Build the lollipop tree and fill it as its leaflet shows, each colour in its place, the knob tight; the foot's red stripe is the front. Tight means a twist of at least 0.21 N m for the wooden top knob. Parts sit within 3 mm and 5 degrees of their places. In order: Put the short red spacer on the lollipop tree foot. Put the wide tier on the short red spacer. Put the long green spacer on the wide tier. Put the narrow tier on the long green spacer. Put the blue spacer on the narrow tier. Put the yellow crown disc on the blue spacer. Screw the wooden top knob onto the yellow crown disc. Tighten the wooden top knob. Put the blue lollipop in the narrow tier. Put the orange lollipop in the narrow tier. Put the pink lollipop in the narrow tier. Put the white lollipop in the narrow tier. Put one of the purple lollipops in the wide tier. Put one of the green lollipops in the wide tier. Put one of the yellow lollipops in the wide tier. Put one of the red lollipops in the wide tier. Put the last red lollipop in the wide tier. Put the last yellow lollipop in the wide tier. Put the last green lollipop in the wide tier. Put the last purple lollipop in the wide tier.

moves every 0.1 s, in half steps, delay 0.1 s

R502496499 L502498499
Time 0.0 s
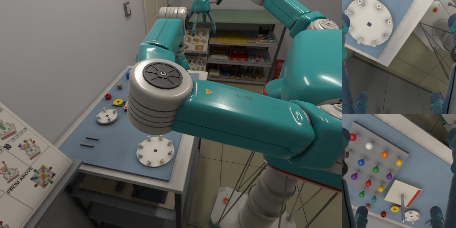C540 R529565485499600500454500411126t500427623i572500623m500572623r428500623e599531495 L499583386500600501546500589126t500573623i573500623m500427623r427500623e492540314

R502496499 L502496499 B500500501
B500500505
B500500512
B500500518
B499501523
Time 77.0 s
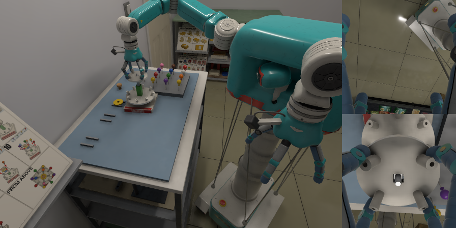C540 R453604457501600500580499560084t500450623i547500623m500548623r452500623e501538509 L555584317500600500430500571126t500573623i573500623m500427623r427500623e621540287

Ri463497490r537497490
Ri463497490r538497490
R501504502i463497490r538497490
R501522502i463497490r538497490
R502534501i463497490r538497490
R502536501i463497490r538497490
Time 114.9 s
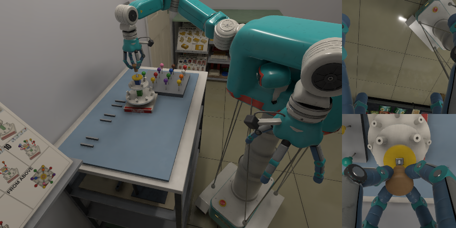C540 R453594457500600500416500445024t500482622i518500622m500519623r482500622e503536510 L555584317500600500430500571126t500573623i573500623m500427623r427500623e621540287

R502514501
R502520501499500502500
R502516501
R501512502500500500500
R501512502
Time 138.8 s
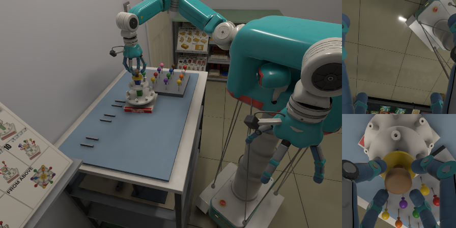C540 R453600457500600500511500599042t500472623i528500623m500528623r472500623e502535509 L555584317500600500430500571126t500573623i573500623m500427623r427500623e621540287

R500496500500392500500
R500496500500392500500
R501496502499392498500
R502496501499392498500
R502496499498392501500
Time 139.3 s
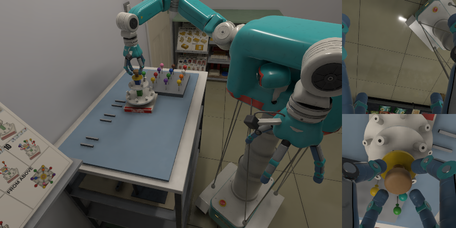C540 R453600457500600500415500553042t500472623i528500623m500528623r472500623e502536509 L555584317500600500430500571126t500573623i573500623m500427623r427500623e621540287

R502498499498392501500
R501496502500392500500
R501496502500392500500
R501496502500400500500
R502496501500436500500
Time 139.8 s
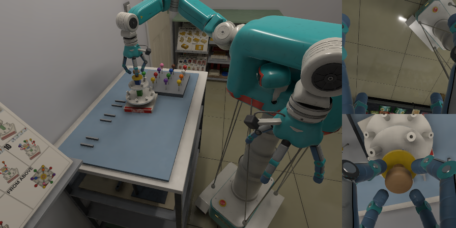C540 R453600457500600499407500464042t500472623i528500623m500528623r472500623e502535509 L555584317500600500430500571126t500573623i573500623m500427623r427500623e621540287

hold
hold
hold
R500498500t500508500i493500500m500492500r507500500
Rt500511500i489500500m500489500r511500500
R501498502t500505500i496500500m500496500r504500500
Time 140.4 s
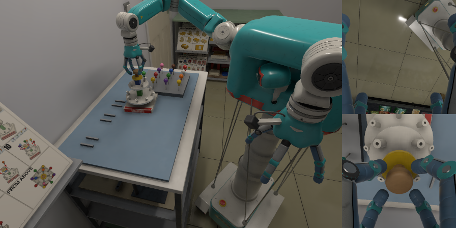C540 R453601456500600499420500439036t500476623i525500623m500525623r475500623e502536509 L555584317500600500430500571126t500573623i573500623m500427623r427500623e621540287

R502498501501506502500t500508497i488500495m500487495r513500495
R501498502501542502500t500519489i473500484m500473484r526500484
R500498500500580500500t500528480i462500470m500462469r537500470
R500496500500596500500t500523485i468500478m500468477r531500478
R501496502500600500500t500519489i473500483m500473483r526500484
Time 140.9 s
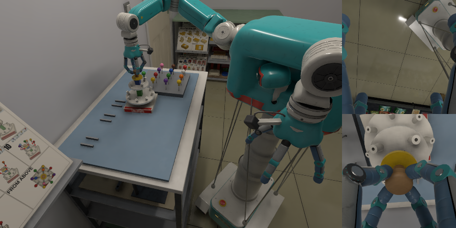C540 R453601457500600500406500467024t500481622i519500621m500518622r482500621e502535509 L555584317500600500430500571126t500573623i573500623m500427623r427500623e621540287

R501496502500600500500
R500496500500600500500
R500496500500600500500
R501496502500602500500
R501496502500600500500r527500483
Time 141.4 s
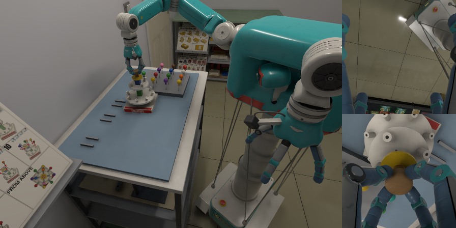C540 R453601457500600500418500557024t500481622i519500621m500518622r481500621e502535509 L555583317500600500430500571126t500573623i573500623m500427623r427500623e621540287

R500496500501600502500
R500496500501600502500
R501496502500600500500t500522486i470500479m500469478r530500479
R500496500500600500500t500521487i471500480m500470480r529500481
R500496500500602500500t500519489i473500483m500473483r526500484
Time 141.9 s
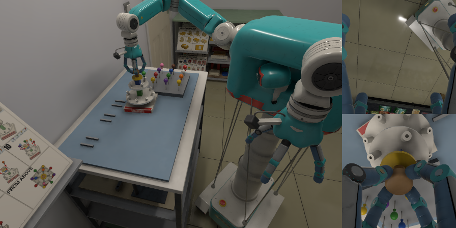C540 R453601457500600500499500600024t500481622i519500621m500518622r482500621e502535509 L555583317500600500430500571126t500573623i573500623m500427623r427500623e621540287

R501496502500602500500t500521486i470500479m500469478r530500479
R501496502500600500500t500524484i467500475m500466474r533500475
R500496500500600500500t500527481i464500471m500463470r536500471
R501494502500594500500
R501494502500560500500t500526482
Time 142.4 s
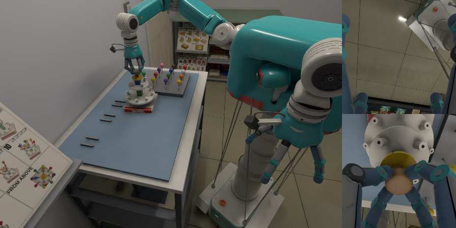C540 R453601456500600500581500559023t500482621i518500621m500518622r482500621e502535509 L555584317500600500430500571126t500573623i573500623m500427623r427500623e621540287

hold
hold
hold
R501494502501546502500
R501494502501594502500
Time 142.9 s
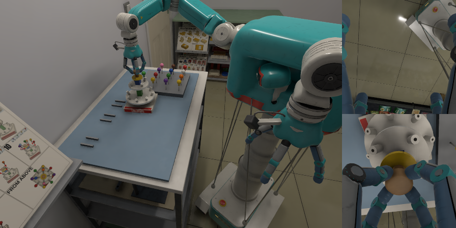C540 R453601456500600500593500536023t500482621i518500621m500518622r482500621e502535509 L555584317500600500430500571126t500573623i573500623m500427623r427500623e621540287

R501494502500608500500
R501494502500610500500
R501494502500610500500
R501494502500612500500
R501494502500612500500
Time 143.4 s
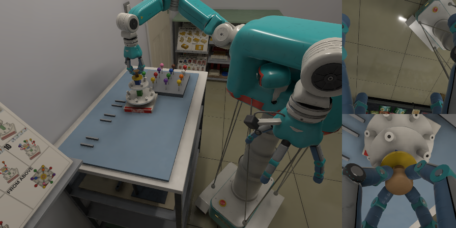C540 R453601457500600500583500445023t500482621i518500621m500518622r482500621e503534509 L555584317500600500430500571126t500573623i573500623m500427623r427500623e621540287

R501494502500604500500
R501494502500564500500
R501494502500524500500
hold
hold
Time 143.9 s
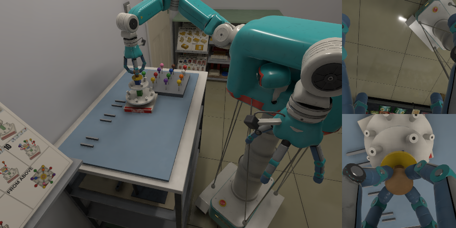C540 R453601457500600499529499404023t500482621i518500621m500518622r482500621e503534509 L555584317500600500430500571126t500573623i573500623m500427623r427500623e621540287

Rt500520487i470500480m500470479r529500481
Rt500507497i489500495m500488495r511500495
Rt500499500i501500500m500501500r499500500
Rt500498500i502500500m500502500r498500500
Rt500497500i502500500m500502500r497500500
Rt500496500i503500500m500503500r497500500
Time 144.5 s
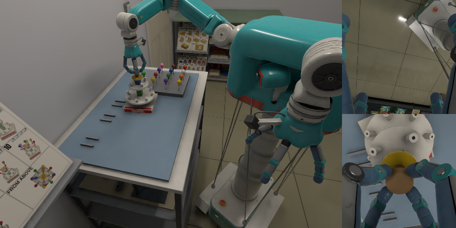C540 R453601457500600499528499404029t500479622i521500622m500522622r479500622e503534509 L555584317500600500430500571126t500573623i573500623m500427623r427500623e621540287

Rt500494501i507500500m500507500r493500501
Rt500494501i507500501m500507500r493500501
R502496499t500495501m500505501
Rm500503501
Rr498500501
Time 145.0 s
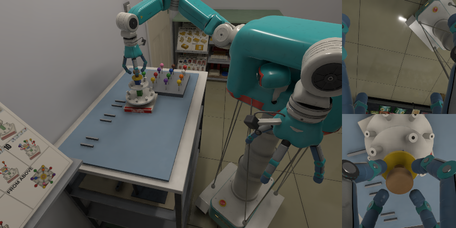C540 R453601457500600499528499404044t500472623i528500623m500529623r472500622e503534509 L555584317500600500430500571126t500573623i573500623m500427623r427500623e621540287

hold
R501494502t500499500
R502476499
R503456497501498502500
R505460495501486504500i501500500e503498503
R504474493499472504500
R504484491499466504500
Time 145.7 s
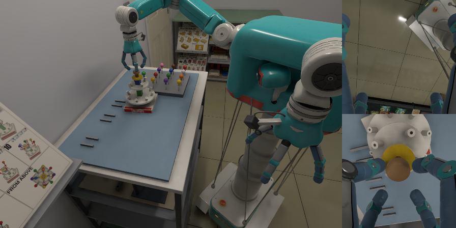C540 R454594455498600499535500406045t500471623i529500623m500529623r471500623e504533509 L555583317499600500430499571126t500573623i573500623m500427623r427500623e621540287

R506486490501468504500
R506488492499474504500
R505492495499482502500
hold
R500496500500498500500
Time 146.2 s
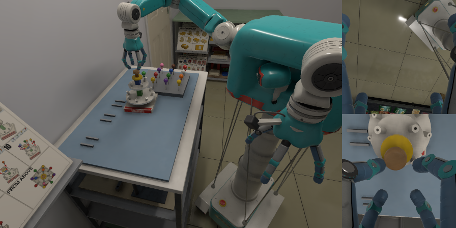C540 R454592453495600498556501417045t500471623i530500623m500529623r471500623e504532509 L555584317500600500430500571126t500573623i573500623m500427623r427500623e621540287

hold
hold
R502496501
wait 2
B500500494
B499500482
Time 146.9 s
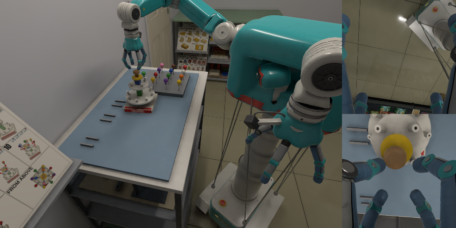C540 R454592453495600498556501417045t500471623i530500623m500529623r471500623e504533509 L555584317500600500430500571126t500573623i573500623m500427623r427500623e621540287

B499500466
R504496505 L502496506 B499499454
R501498504 B498498445
B498496435
L501496502 B498495428
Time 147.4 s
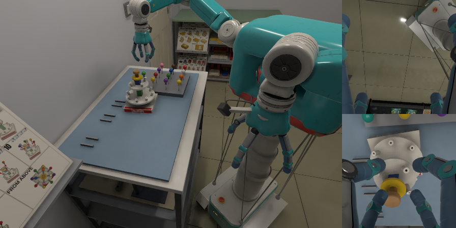C540 R464592476495600499543501410045t500471623i530500623m500529623r471500623e519532521 L542584325500600500442499581126t500573623i573500623m500427623r427500623e606540287

R502496504 B498493427
B498490427
B498488431
B498486439
R499498498 B499484445
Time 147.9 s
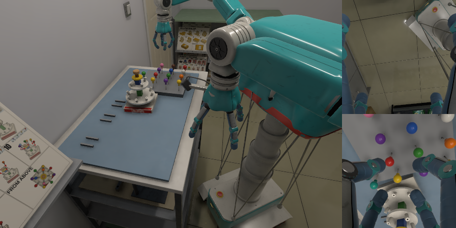C540 R487591510495600500518501402045t500471623i530500623m500529623r471500623e552532539 L524583344500600500465500594126t500573623i573500623m500427623r427500623e575540290

B499482457
B498480474
L500498497 B498479488
R501496499
hold
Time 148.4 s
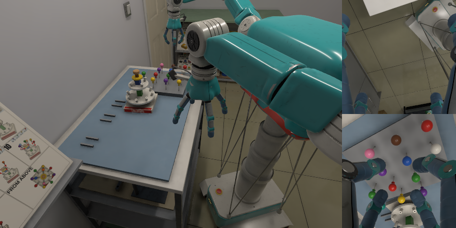C540 R499591523495600501506501400045t500471623i530500623m500529623r471500623e570532545 L516584354500600500476500597126t500573623i573500623m500427623r427500623e558540295

L503496500
R500496497
hold
hold
B500500500
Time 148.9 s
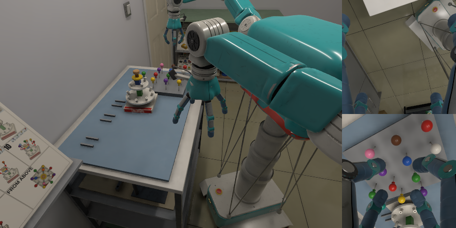C540 R499591522495600501506501400045t500471623i530500623m500529623r471500623e570533545 L516584354500600500476500597126t500573623i573500623m500427623r427500623e558540295

hold
hold
R506498503
hold
L501498501
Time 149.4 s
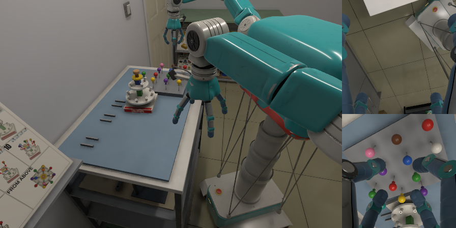C540 R499592522495600501507501400045t500471623i530500623m500529623r471500623e569532545 L516583354500600500476500597126t500573623i573500623m500427623r427500623e558540295

R500496500 L499498501
R501498501
R503504497501492501500
R501514493501484501500 L503496500
R500526489501476504500
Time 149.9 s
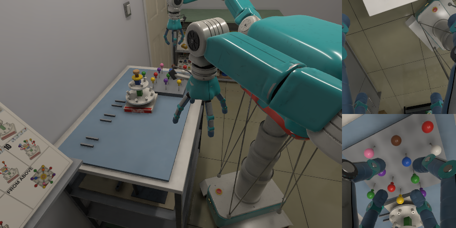C540 R499593522495600501512502401045t500471623i530500623m500529623r471500623e570533545 L516584354500600500476500597126t500573623i573500623m500427623r427500623e558540295

R497536486501470504500
R497536483501466504500 L501496499
R498536484503466506500
R500536486503466506500 L503496500
R498536484503466506500
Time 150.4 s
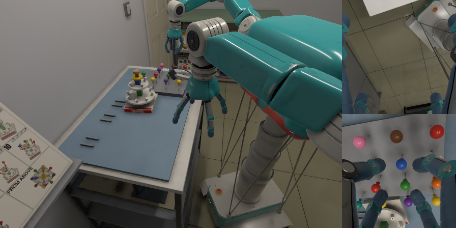C540 R498603518490600501539505408045t500471623i530500623m500529623r471500623e569535546 L516584354500600500476500597126t500573623i573500623m500427623r427500623e558540295

R498536484503466506500
R501538484501466504500
R500536486501468504500
R498532487501470504500
R498524490501476504500
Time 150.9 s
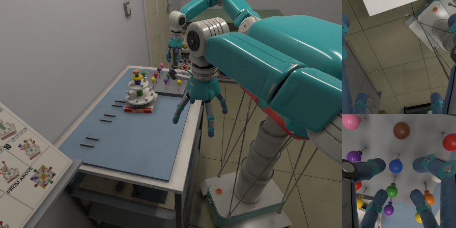C540 R497615513485599499568509427045t500471623i530500623m500529623r471500623e566540547 L516584354500600500476500597126t500573623i573500623m500427623r427500623e558540295

R501516493501484504500
hold
R501500499500498500500
hold
hold
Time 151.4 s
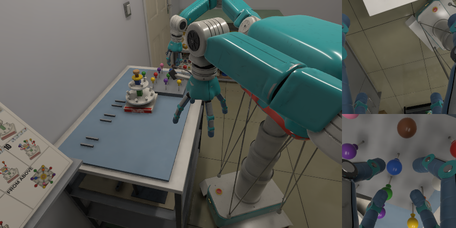C540 R497618512484599499573511432045t500471623i530500623m500529623r471500623e565541547 L516584354500600500476500597126t500573623i573500623m500427623r427500623e558540295

hold
hold
hold
hold
hold
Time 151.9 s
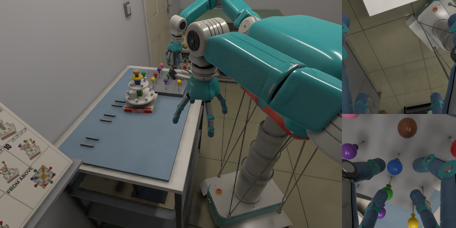C540 R497618512484599499573511432045t500471623i530500623m500529623r471500623e565541547 L516584354500600500476500597126t500573623i573500623m500427623r427500623e558540295

hold
hold
hold
hold
R497510497
